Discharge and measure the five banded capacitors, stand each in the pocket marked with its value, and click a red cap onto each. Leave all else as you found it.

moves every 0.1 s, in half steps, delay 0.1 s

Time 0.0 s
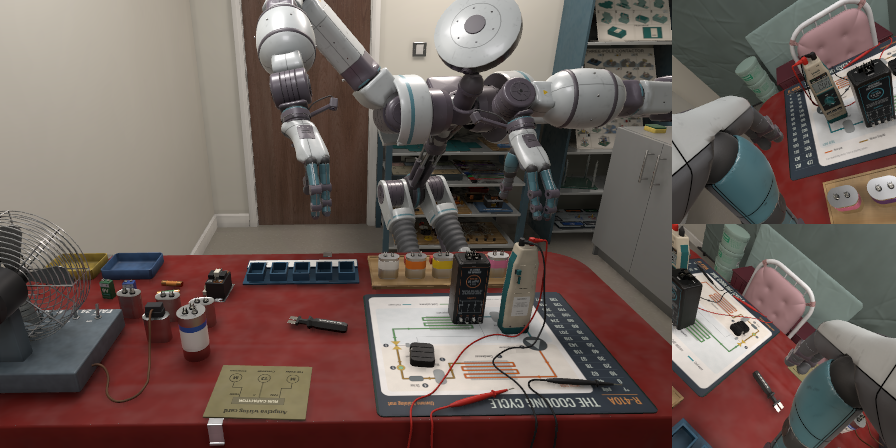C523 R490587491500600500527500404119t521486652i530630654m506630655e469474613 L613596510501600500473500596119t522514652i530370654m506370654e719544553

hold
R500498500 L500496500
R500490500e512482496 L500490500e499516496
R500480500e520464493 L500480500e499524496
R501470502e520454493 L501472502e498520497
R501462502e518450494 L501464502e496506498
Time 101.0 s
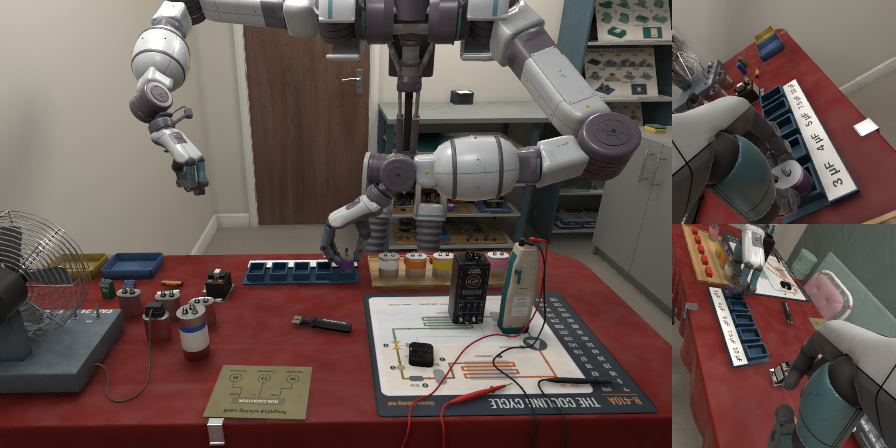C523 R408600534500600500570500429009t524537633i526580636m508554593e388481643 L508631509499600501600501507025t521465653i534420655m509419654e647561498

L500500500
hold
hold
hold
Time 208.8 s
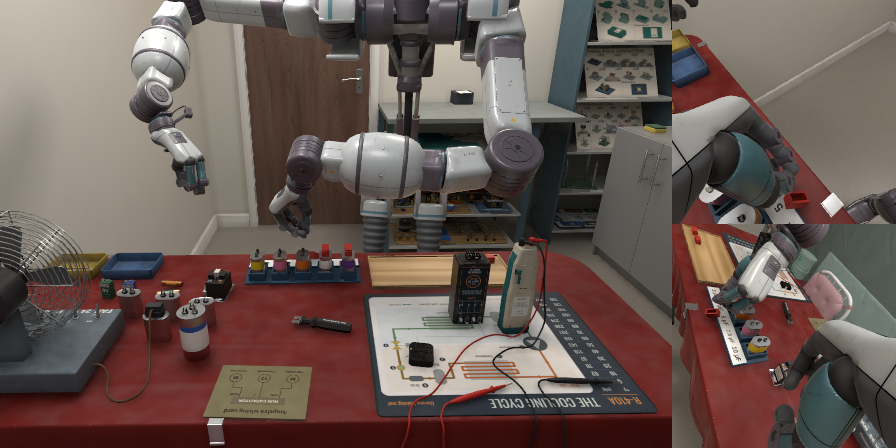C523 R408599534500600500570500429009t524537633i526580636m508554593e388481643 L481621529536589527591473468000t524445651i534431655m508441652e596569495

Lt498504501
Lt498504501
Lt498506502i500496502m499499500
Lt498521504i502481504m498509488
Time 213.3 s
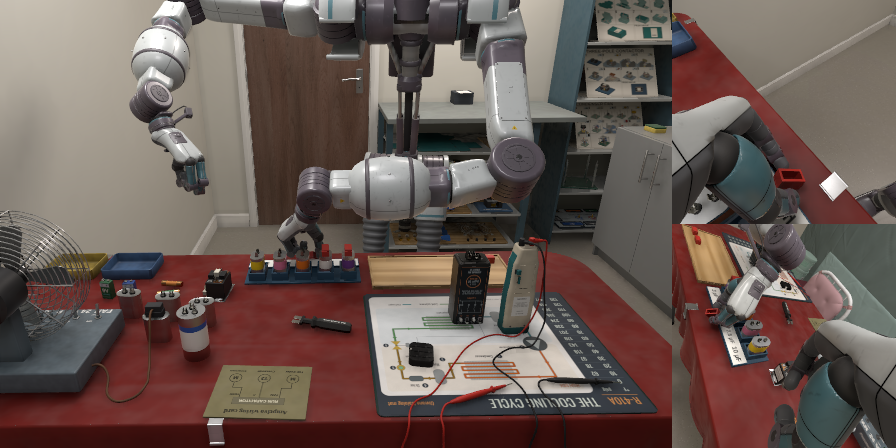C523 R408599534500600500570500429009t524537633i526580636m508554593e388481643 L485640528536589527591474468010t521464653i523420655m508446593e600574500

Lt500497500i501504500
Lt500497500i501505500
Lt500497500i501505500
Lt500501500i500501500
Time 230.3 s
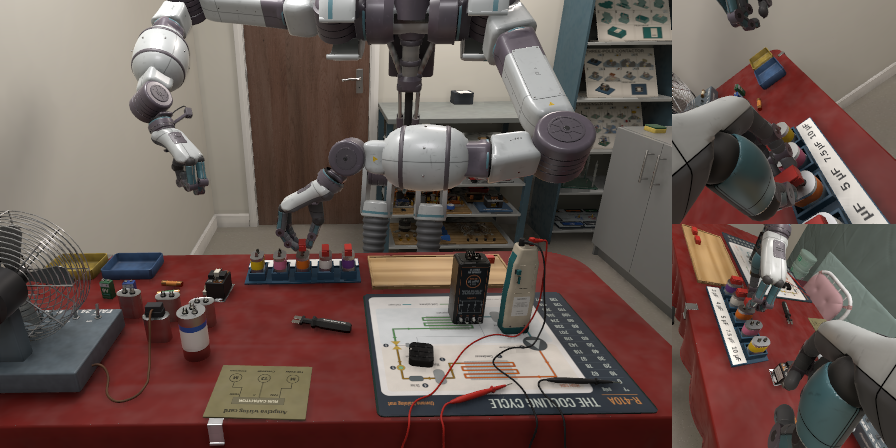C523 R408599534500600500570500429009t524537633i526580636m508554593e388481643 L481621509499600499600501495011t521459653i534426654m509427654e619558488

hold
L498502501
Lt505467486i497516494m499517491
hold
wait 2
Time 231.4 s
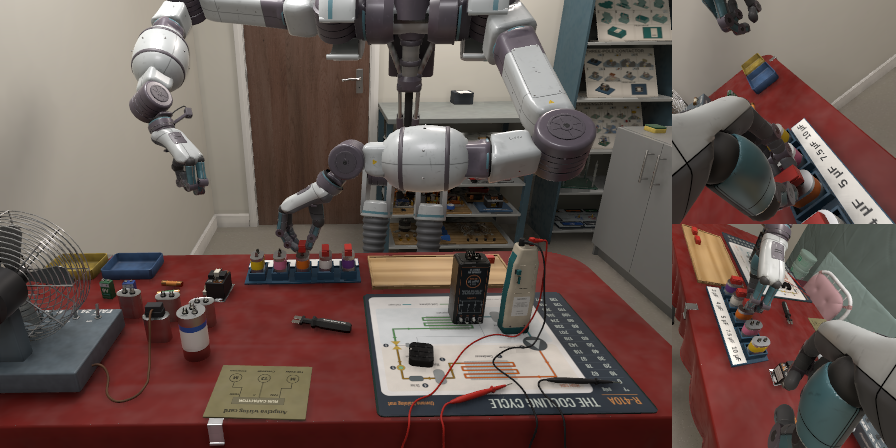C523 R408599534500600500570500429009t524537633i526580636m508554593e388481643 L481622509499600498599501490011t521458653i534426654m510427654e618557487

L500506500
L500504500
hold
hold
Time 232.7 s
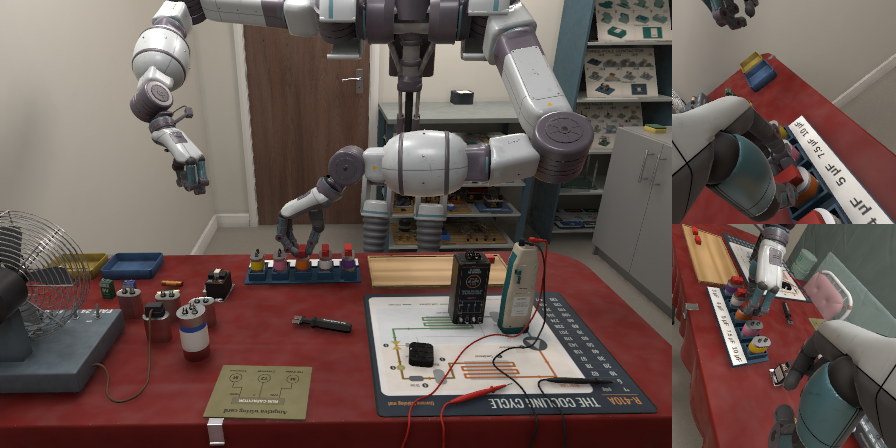C523 R408599535500600500570500429009t524537633i526580636m508554593e388481643 L480625509498600498599502490011t521459653i534426654m509428654e618559488

hold
hold
L502514499t502482495i499508498m500508497
L502502499t501500500i500501500m500501500e500492493
L502500499t500501500i500499500m500500499e500492493
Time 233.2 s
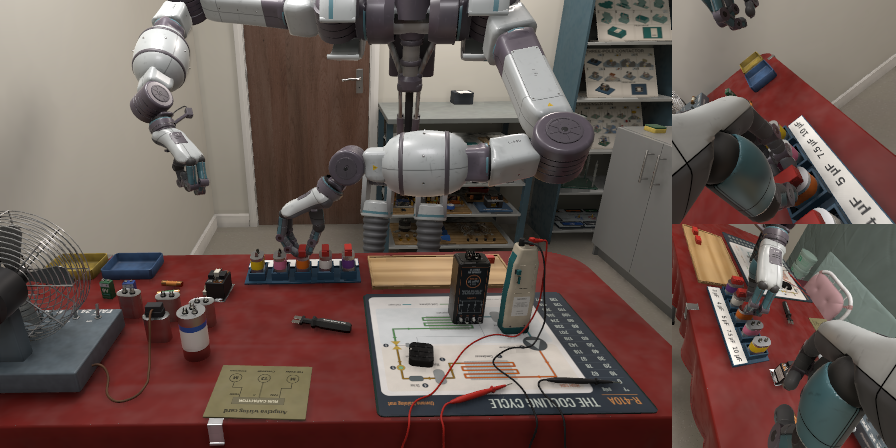C523 R408600535500600500570500429009t524537633i526580636m508554593e388481643 L480625509498600498599501490012t521459653i534426654m509427654e618559488

Lm500499500
Lt500500499i500499500
L500496500i500499500m500499500
L500478500t500504500i500495500m500495500
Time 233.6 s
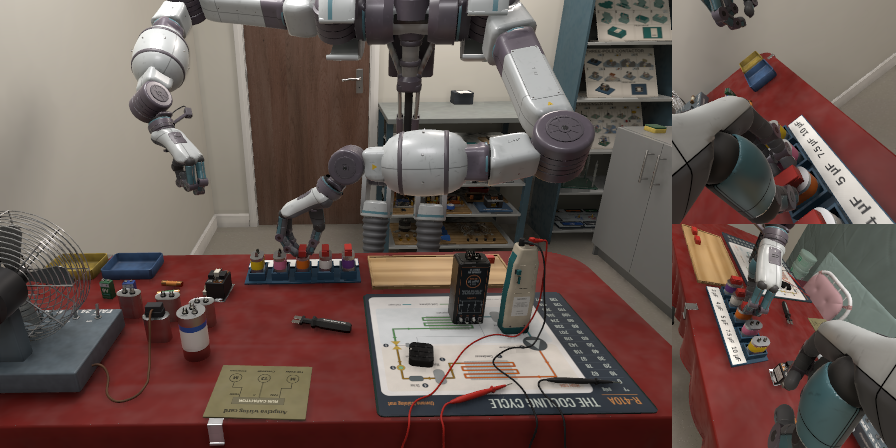C523 R408599534500600500570500429009t524537633i526580636m508554593e388481643 L480625509499600498599501490016t521462653i534424654m509426654e618558487

L503456500t500507500i500491500m500490500
L524442502500490500500i500493500m500492500
L553444508502476499500t500503500i500497500
L590466513502460499500i500501500
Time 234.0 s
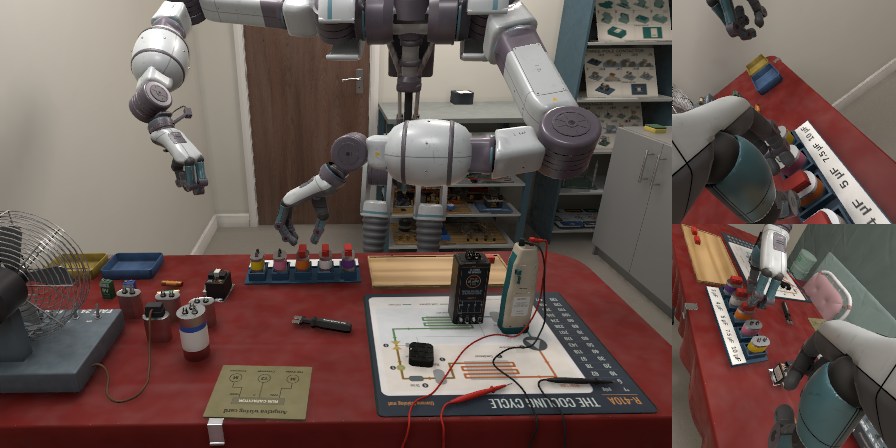C523 R408599534500600500570500429009t524537633i526580636m508554593e388481643 L482618509499600498600501492030t521467653i534416654m509417654e620556486

L618492517500448500500t500499501
L632510519500440500500e629548576
L633510518500438500500e624540582
L632508516502438499500e616530585
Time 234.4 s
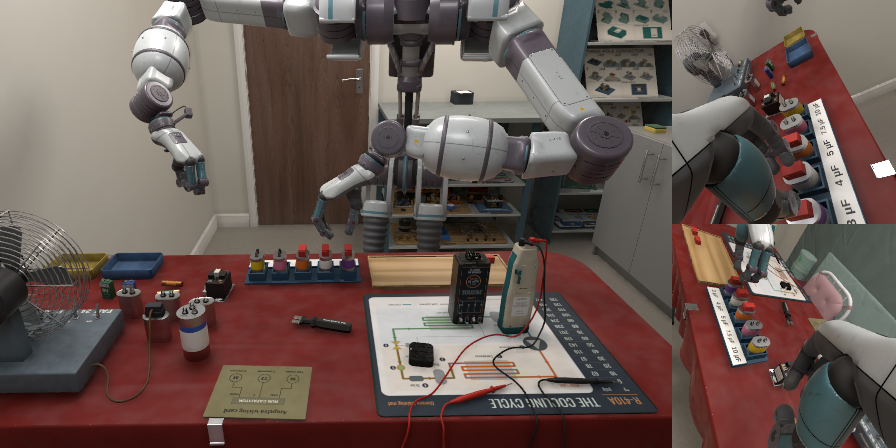C523 R408599534500600500570500429009t524537633i526580636m508554593e388481643 L507614512499600498595502530030t521467653i534417654m509416654e642562496

L632512516500440497500e612526589
L632512516500440497500e606518591
L632510516500440497500e600508590
L633510511500438497500e595494587
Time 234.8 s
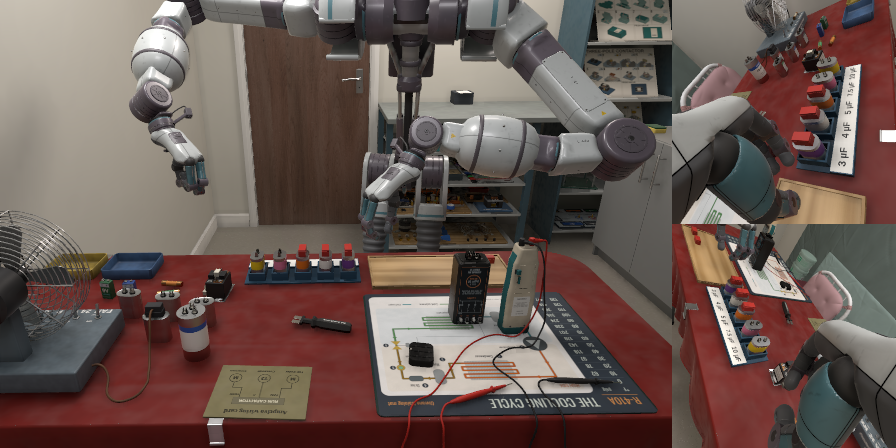C523 R408599534500600500570500429009t524537633i526580636m508554593e388481643 L533616515499600500574501567030t521467653i534417654m509416654e666567514

L634510499500438497500e591482582
L634512472500440497500e587466570
L634514449500440497500e582452556
L632512443499440496500e574446549
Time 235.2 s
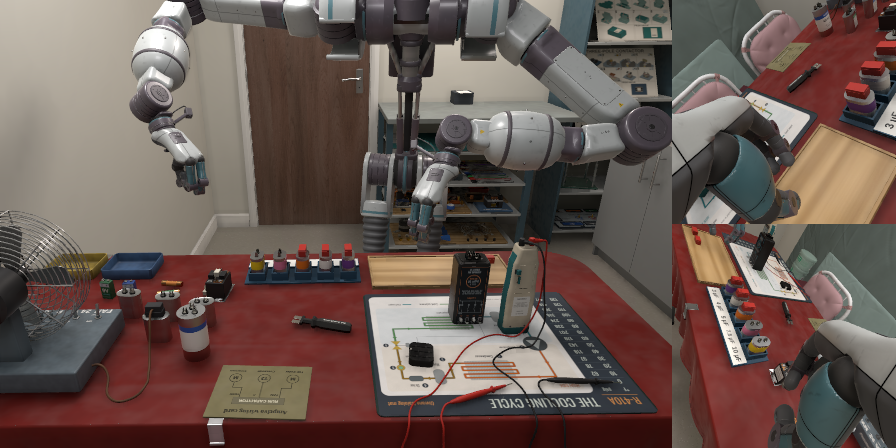C523 R408599534500600500570500429009t524537633i526580636m508554593e388481643 L560617513499600500540500592030t521467653i534417654m509416654e685563531

L628516461500442497500e562448549
L603536508500452497500e547472552
L572556556500466497500e529500556
L537560582499482498500e510522550
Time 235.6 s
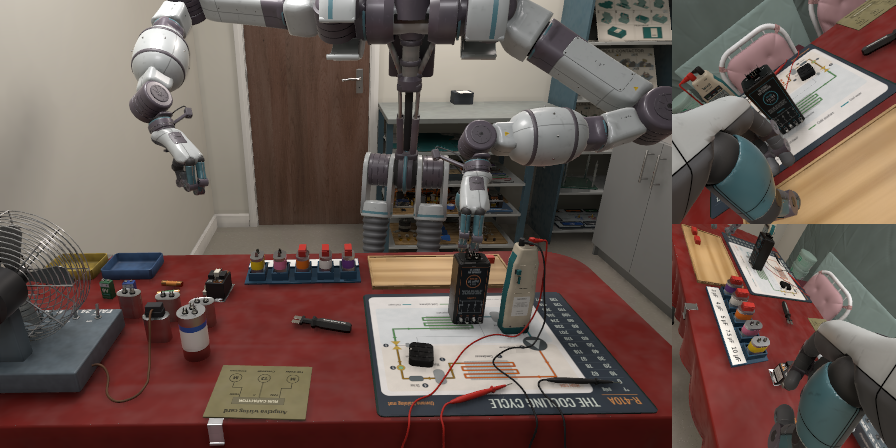C523 R408599534500600500570500429009t524537633i526580636m508554593e388481643 L583622509499600501505499600030t521467653i534417654m509416654e699553541

L513548580e500528540
L500530550e495522524
L499512518500500497500
hold
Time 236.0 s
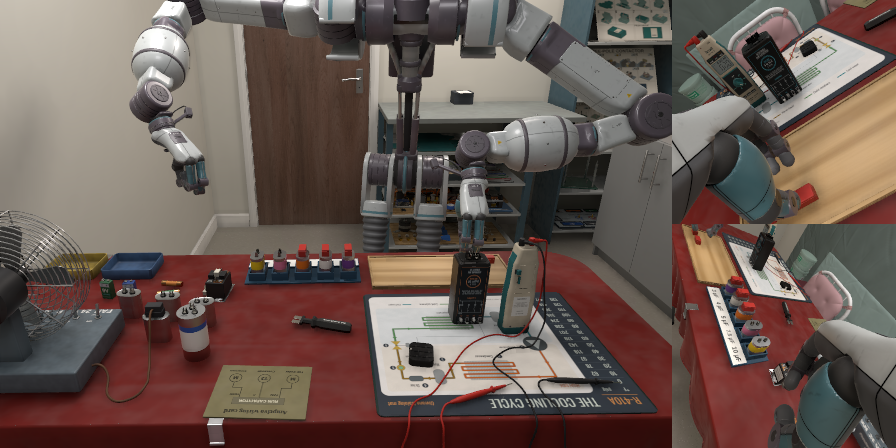C523 R408599534500600500570500429009t524537633i526580636m508554593e388481643 L586630522499600499499501600030t521467653i534417654m509416654e701557549

hold
L500500500
L499510506
L498528517500498500500
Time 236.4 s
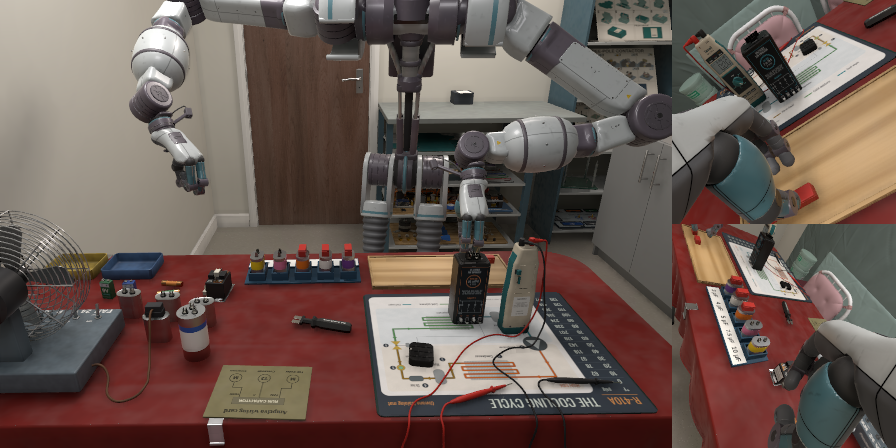C523 R408599534500600500570500429009t524537633i526580636m508554593e388481643 L586630522500600500499500600030t521467653i534417654m509416654e700557549

L498544521
L498548514
L499536506
L500518500
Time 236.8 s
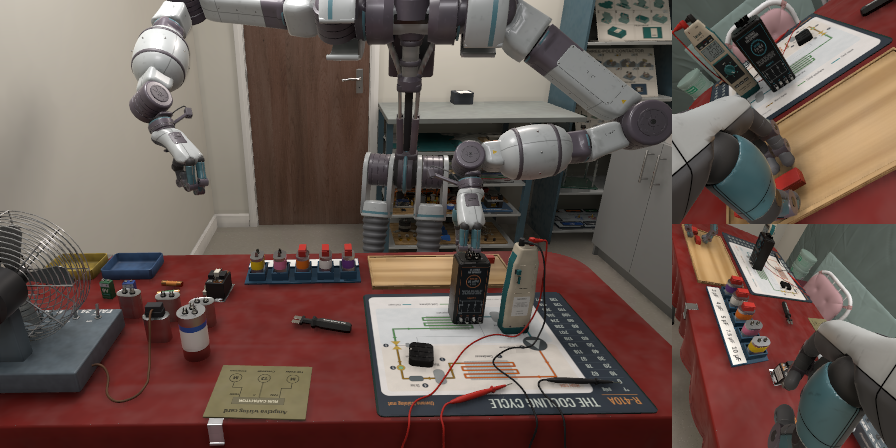C523 R408599534500600500570500429009t524537633i526580636m508554593e388481643 L586638525500600500498500600030t521467653i534417654m509416654e699560552

hold
hold
Lt500496500i500502501m500503501
Lt500495500i500504501m500504501
Lt500494500i500505500m500505500
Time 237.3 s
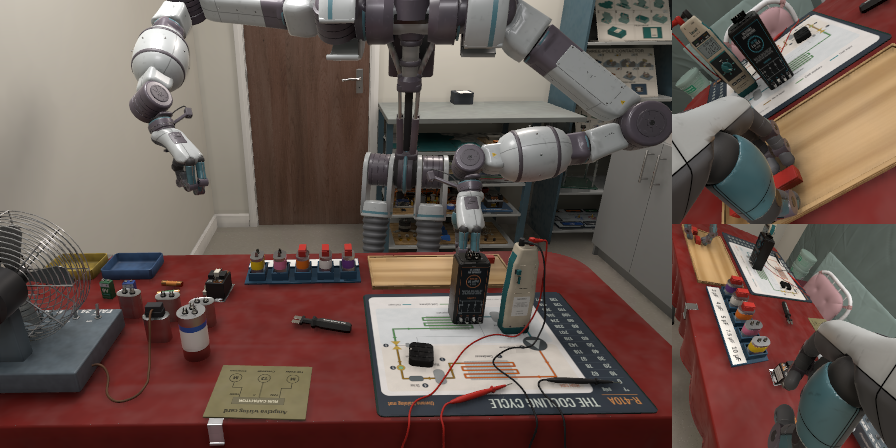C523 R408599534500600500570500429009t524537633i526580636m508554593e388481643 L585639525500600500498500600029t521467654i534417655m509417654e698561552

Lt500494500i500507500m500506500
Lt500495500i500507500m500506500
Lt500494500i500506500m500506500
Lt500498499i500503499m500501499
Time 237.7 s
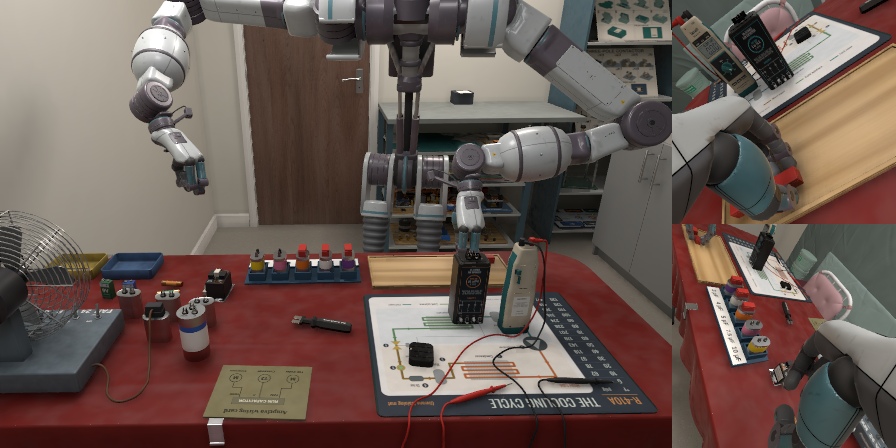C523 R408599534500600500570500429009t524537633i526580636m508554593e388481643 L586639525500600500498500600016t521461654i534424655m509424655e698561552

Lt501486495i499507497m500506497
Lt503473490i498513495m499512494
Lt505464485i497517493m499516492
L500490500t505466486
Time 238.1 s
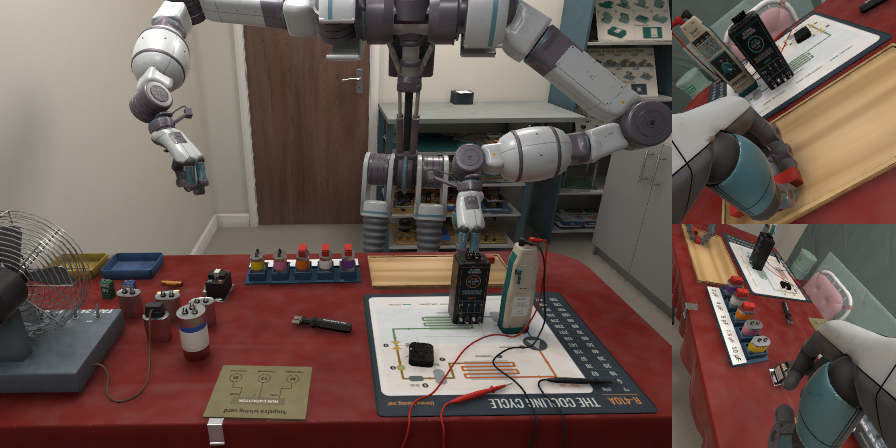C523 R408599534500600500570500429009t524537633i526580636m508554593e388481643 L586639525500600500498500600012t521459653i534426655m509425654e698561552

L497470500e503490490
L482448486500506500500e498492477
L455438464500516500500e483500458
L427440452500528500500e465514444
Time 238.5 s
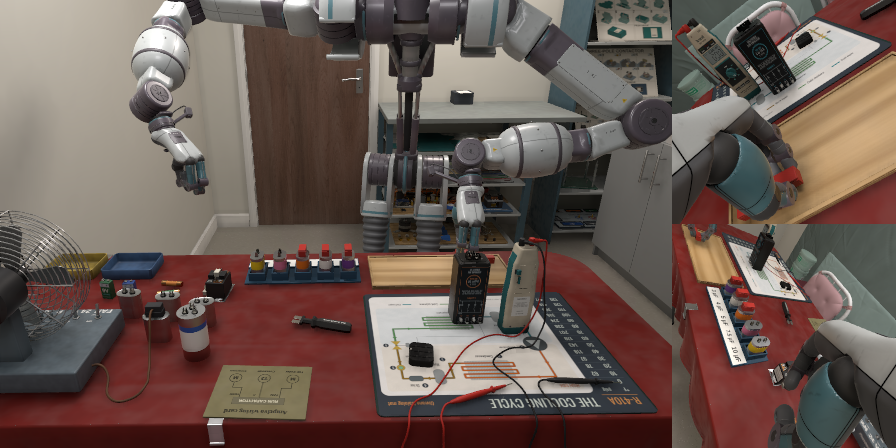C523 R408599534500600500570500429009t524537633i526580636m508554593e388481643 L585634524500600500500500600011t521458653i534426654m510425654e699560550

L403444450500536500500e448524434
L390450467500542500500e436532431
L382454483501544502500e427534430
L380464493501544502500e420534430
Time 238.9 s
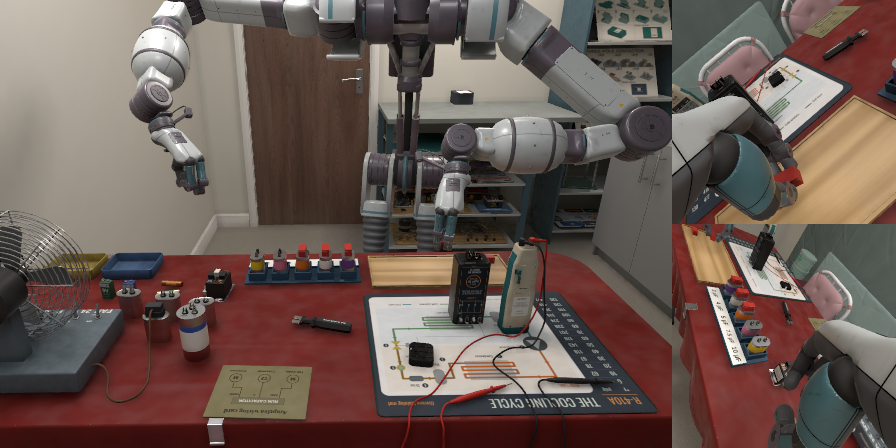C523 R408599534500600500570500429009t524537633i526580636m508554593e388481643 L567623515501600500523500597011t521458653i534426654m510425654e689564538

L377474489501546502500e413528428
L375486486501548502500e409522426
L372494489500550503500e408516427
L370498490500548503500e404510429
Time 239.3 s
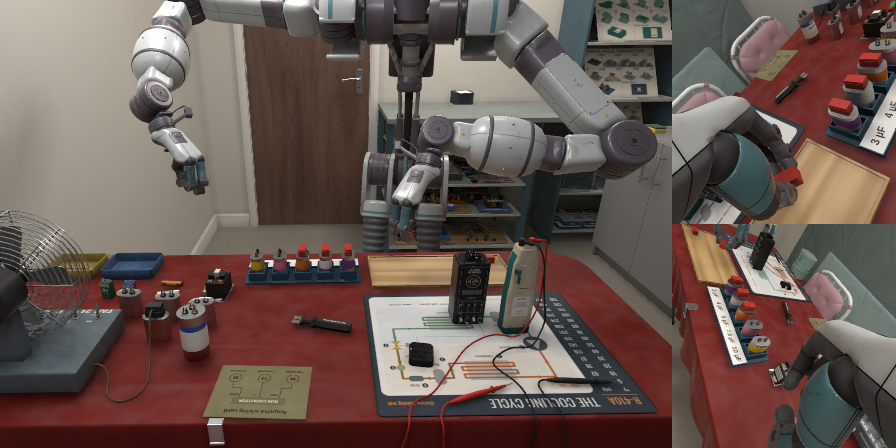C523 R408599534500600500570500429009t524537633i526580636m508554593e388481643 L542617514501600500553499585011t521458653i534426654m510425654e671571523

L371500491501548502500e401502431
L371500491501548502500e400496433
L371500491501548502500e399490435
L371502491502548503500e398484437
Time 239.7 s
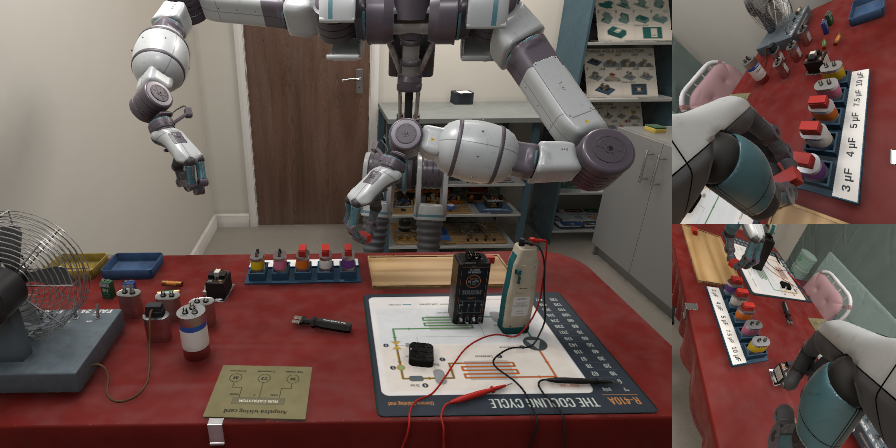C523 R408599534500600500570500429009t524537633i526580636m508554593e388481643 L516617512501600499578499562011t521458653i534426654m510425654e650572508

L373500490502548503500e396474438
L374502492502548503500e391470441
L373500490501548504500
L381500491500544503500
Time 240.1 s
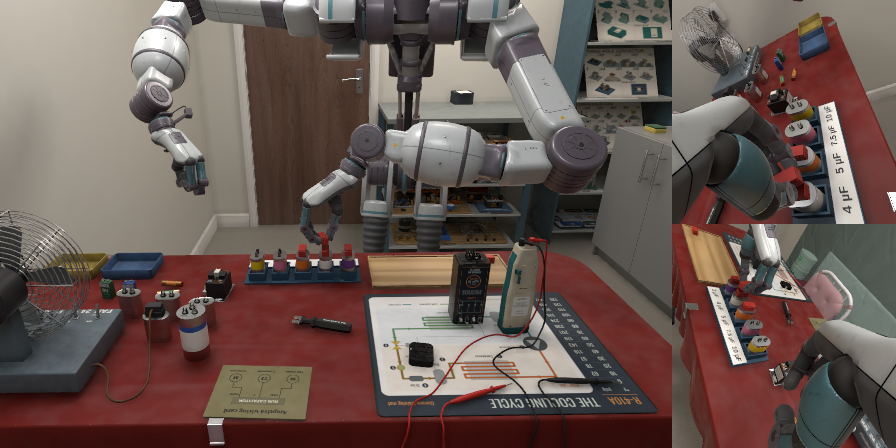C523 R408599534500600500570500429009t524537633i526580636m508554593e388481643 L491617510501600500595499533011t521458653i534426654m510425654e627567495

L397502492501540502500
L422508493501530502500
L452520493502518503500
L479526498502508503500
